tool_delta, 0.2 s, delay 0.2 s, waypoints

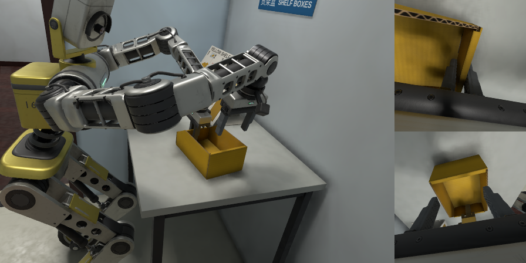R 135 314 649, -13 97 23, -87 0 -49, 80. L 34 455 834, -6 99 11, -48 -13 87, 14. Base. Camera 1257, 5 46 89, 99 -11 0

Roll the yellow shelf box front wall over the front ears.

R501500501 L499501508499501500510 B500500500
